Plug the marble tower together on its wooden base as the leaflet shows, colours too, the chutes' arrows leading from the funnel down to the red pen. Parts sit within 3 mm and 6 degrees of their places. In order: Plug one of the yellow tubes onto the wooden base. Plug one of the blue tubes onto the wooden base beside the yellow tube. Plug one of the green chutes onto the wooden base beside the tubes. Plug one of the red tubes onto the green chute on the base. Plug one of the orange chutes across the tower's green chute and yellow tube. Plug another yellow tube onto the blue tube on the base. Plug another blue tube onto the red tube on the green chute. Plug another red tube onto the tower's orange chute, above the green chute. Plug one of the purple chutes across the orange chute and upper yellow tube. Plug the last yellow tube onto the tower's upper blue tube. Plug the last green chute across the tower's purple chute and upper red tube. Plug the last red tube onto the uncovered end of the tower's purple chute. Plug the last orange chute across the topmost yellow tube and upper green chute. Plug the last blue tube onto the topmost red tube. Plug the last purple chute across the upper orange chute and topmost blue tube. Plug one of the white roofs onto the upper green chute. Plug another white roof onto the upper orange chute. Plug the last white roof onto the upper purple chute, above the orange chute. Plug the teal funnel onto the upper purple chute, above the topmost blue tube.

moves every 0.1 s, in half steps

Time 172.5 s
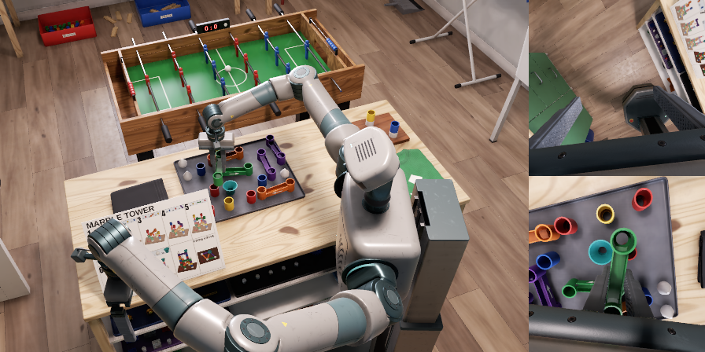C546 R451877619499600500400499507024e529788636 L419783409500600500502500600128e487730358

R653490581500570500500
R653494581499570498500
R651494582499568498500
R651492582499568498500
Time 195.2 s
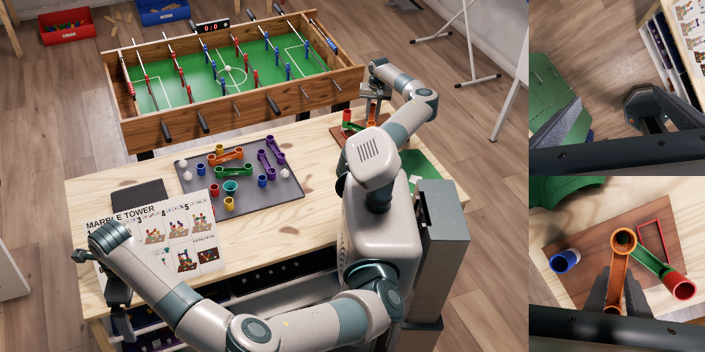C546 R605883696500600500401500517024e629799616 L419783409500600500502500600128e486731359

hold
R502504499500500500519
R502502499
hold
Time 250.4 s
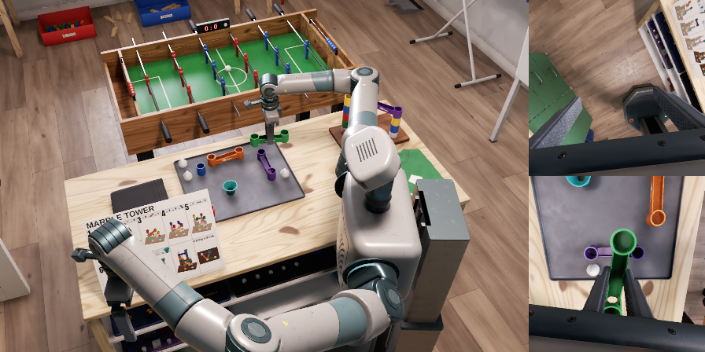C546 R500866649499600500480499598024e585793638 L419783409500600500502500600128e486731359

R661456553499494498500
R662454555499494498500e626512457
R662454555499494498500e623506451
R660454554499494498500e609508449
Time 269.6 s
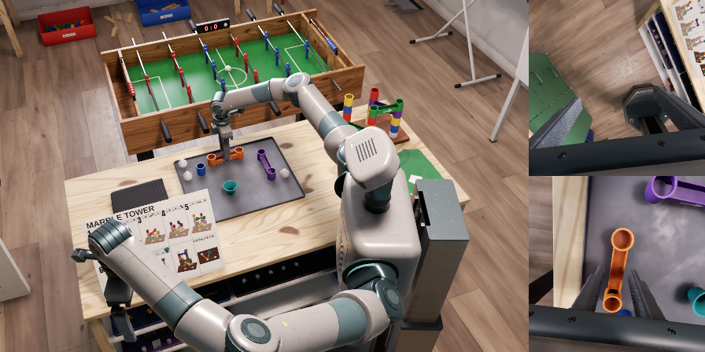C546 R450896658500600500534500406043e525794634 L419783409500600500502500600128e487730358

R502548499
R502528499
R504514498500500500460
R504502498500500500460
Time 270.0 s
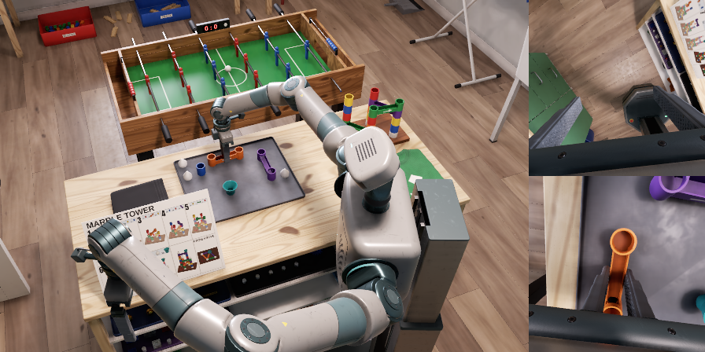C546 R450902658500600500534500406024e523797633 L419783409500600500502500600128e487730358

R501498497501500502474
hold
R501496497
R502482499
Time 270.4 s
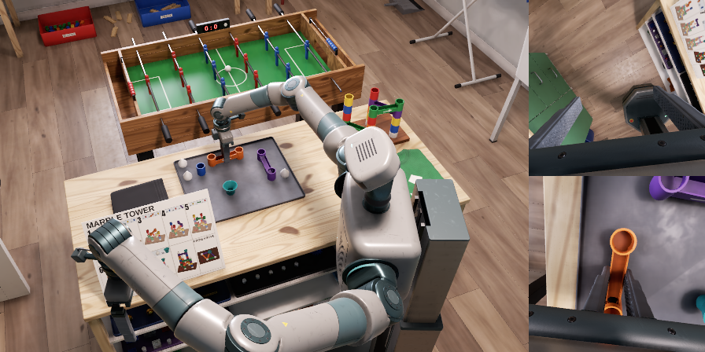C546 R450902658500600500534500406024e523797633 L419783409500600500502500600128e487730358

R506462499500498500500
R525430506500490500500
R552410510500478500500
R591404522500462500500
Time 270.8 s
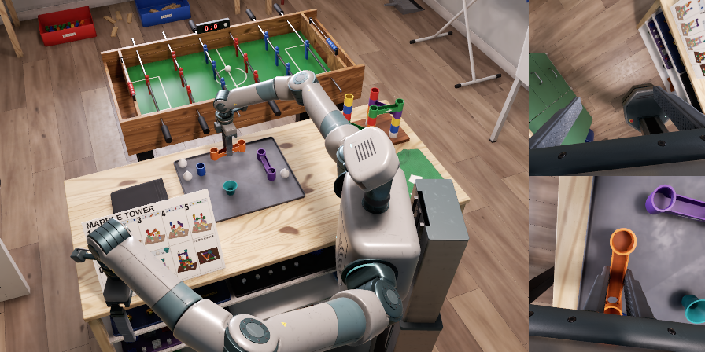C546 R455890659499600501541501409024e530794636 L419783409500600500502500600128e487730358

R624410531499448498500
R645422536499440498500
R654430538499434498500
R657436539499434498500
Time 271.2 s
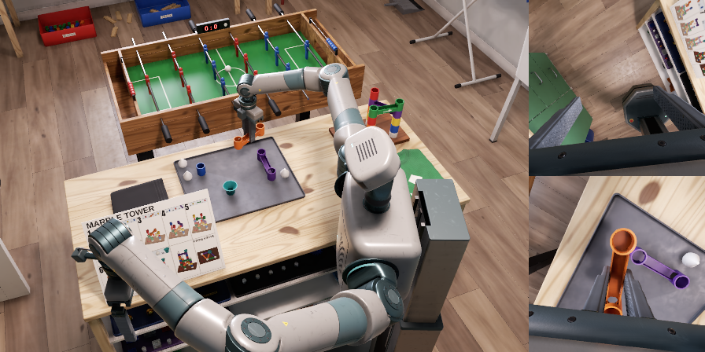C546 R479877665499600501571501429024e556790641 L419783409500600500502500600128e487730358

R657436539499432498500e648502499
R657436539499432498500e642508491
R657436539499432498500e639510484
R657438539499434498500e631508476
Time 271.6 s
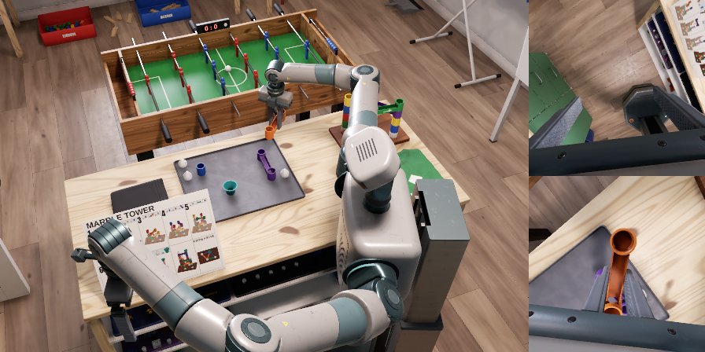C546 R506866671499600500593501463024e582790639 L419783409500600500502500600128e487731359

R658438541499434498500e624504471
R657438539499434498500e613502467
R657438539499432498500e605498464
R657438539500432500500e601498460
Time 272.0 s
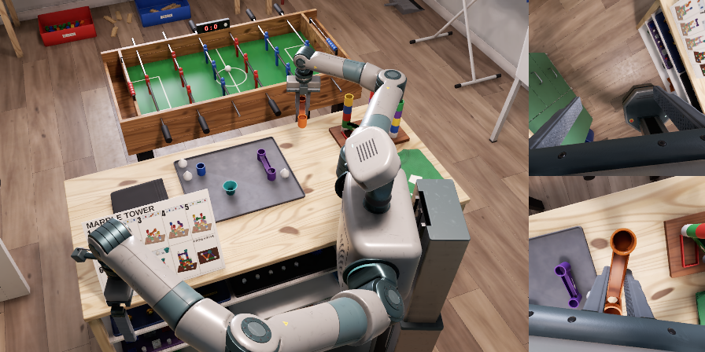C546 R533856677499600500600501502024e603791633 L419783409500600500502500600128e486731359

R657438539502432499500e592492460
R658440541502434499500e583490460
R660446540501432497500e576486459
R662454541499432498500e568484460
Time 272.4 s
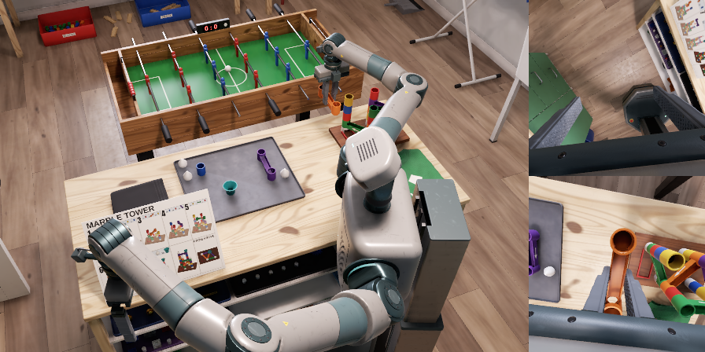C546 R560846684499600500591500541024e618790625 L419783409500600500502500600128e486731359

R660460540500432500500e562482463
R653474539500436500500e554486465
R639488535502444499500e542492468
R603506523502458499500
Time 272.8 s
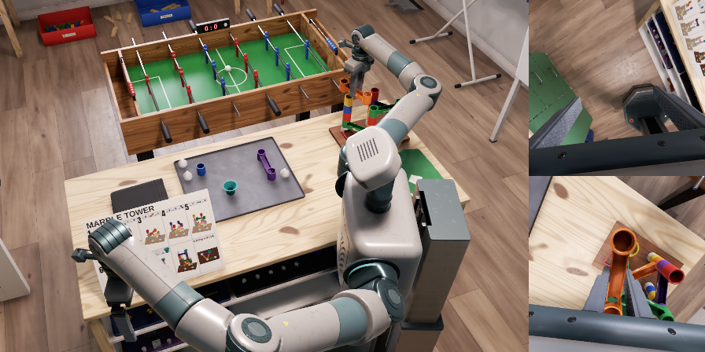C546 R586843690499600500570501571024e628788618 L419783409500600500502500600128e486731359

R564520513502474499500
R528518507
hold
hold
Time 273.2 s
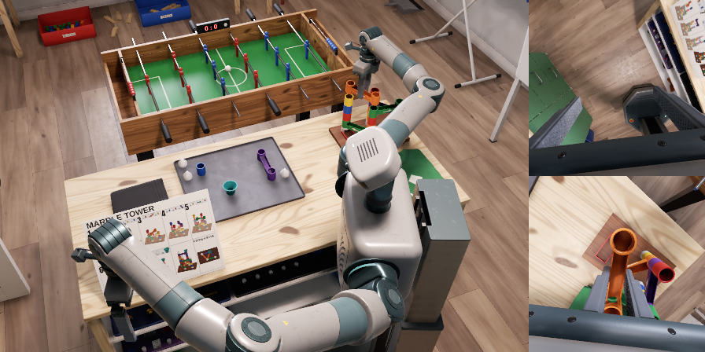C546 R591846691499600500564500577024e630788616 L419783409500600500502500600128e486731359

hold
R503498496
R503500496
R503512496
R503524496
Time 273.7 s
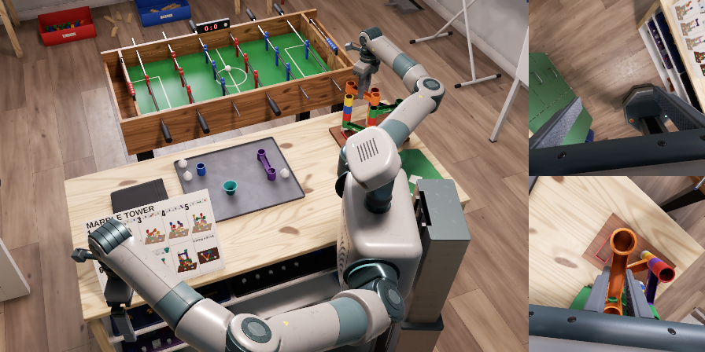C546 R591846691499600500564500577024e630789616 L419783409500600500502500600128e486731359

R503532496
R501530497
R501524497
R501516497
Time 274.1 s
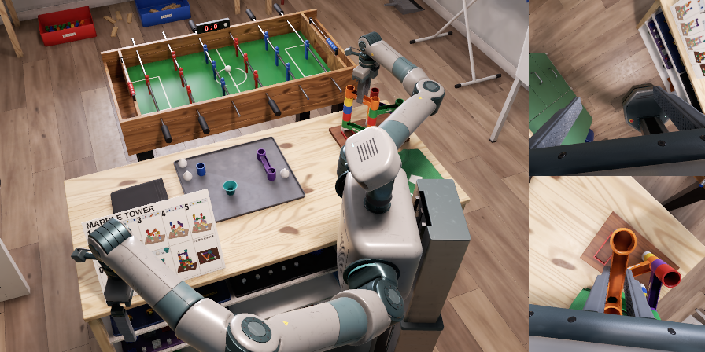C546 R591852691500600500564500577024e631791616 L419783409500600500502500600128e486731359

hold
R502504499
hold
hold
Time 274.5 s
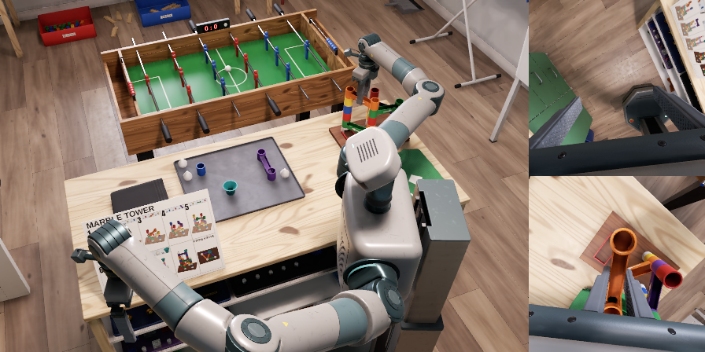C546 R591853691500600500564500577024e631791616 L419783409500600500502500600128e486731359

hold
R502502499501500502519
R502500499
R502498499
R501490497
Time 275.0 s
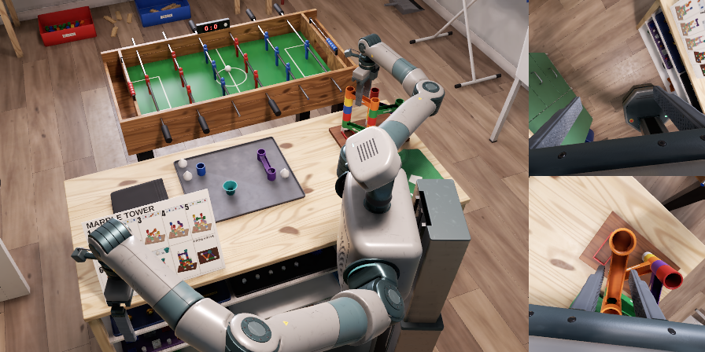C546 R591853691500600500564500577043e631791615 L419783409500600500502500600128e486731359

R503480496
R503464496e497488504
R501436497e495478504
R496412497e490464507
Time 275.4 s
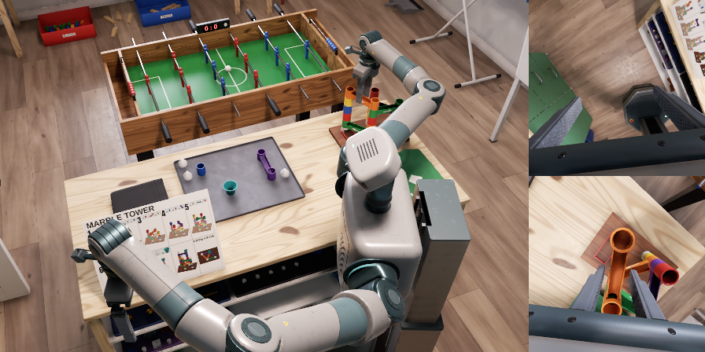C546 R591848691499600500564500577043e631789615 L419783409500600500502500600128e486731359

R478414491500498500500e488452508
R453434481e485442510
R412470465499496498500e475458517
R380500454499496498500e467482523
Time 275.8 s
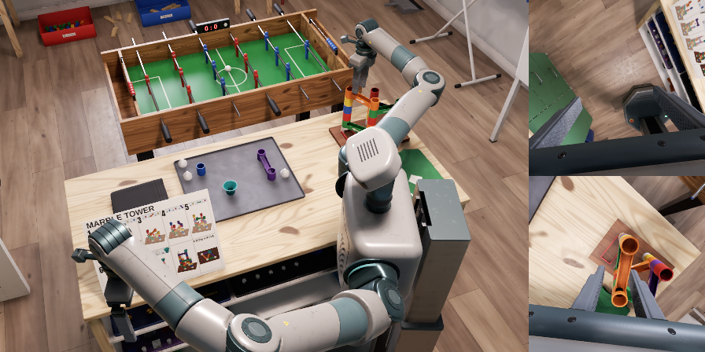C546 R584836689500600500564500577043e629781617 L419783409500600500502500600128e486731359

R357526447500494500500e454508533
R349538447501494502511e447516537
R349542445499494503500e439516539
R350544444499494503500e428518544
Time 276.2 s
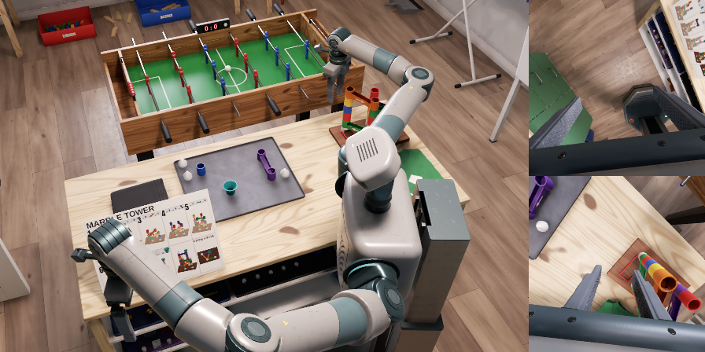C546 R558842681500600501561499579054e621782623 L419783409500600500502500600128e486731359

R350544444498494501500e421512543
R349542445500494500500e409514546
R349546445500494500500e401512544 Le498504501
R346542444499494503500e391510542
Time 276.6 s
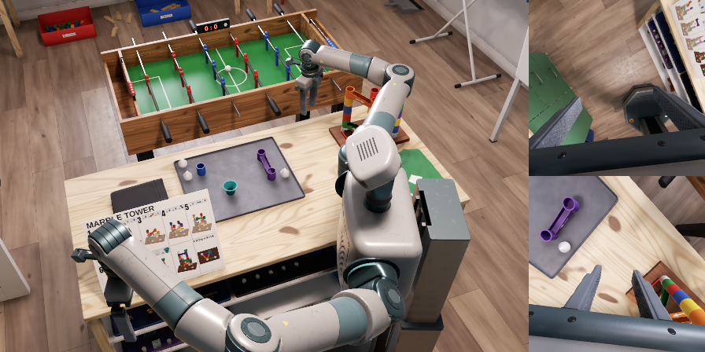C546 R531850672501600500558499581054e606784631 L419783409500600500502500600128e486730358

R349544445499494503500e385508538
R349542445499494503500e379512534
R350542444501494502500
R350544444501494502500
